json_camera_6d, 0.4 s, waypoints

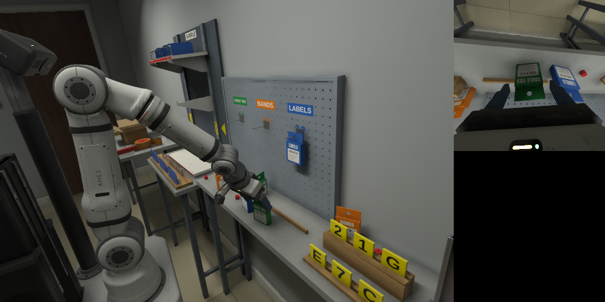R 100 170 818, 47 65 60, -66 -19 73, 84. Base. Camera 543, -13 -93 -35
{"arm": {"position": [0.100, 0.170, 0.818], "rotation": [-0.583, 0.739, -0.337, -0.661, -0.191, 0.726], "gripper": 0.084}, "base": [0.000, 0.000, 0.000]}

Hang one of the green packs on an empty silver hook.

{"arm": {"position": [0.110, 0.183, 0.829], "rotation": [-0.586, 0.738, -0.335, -0.653, -0.186, 0.734], "gripper": 0.078}, "base": [0.000, 0.000, 0.000]}
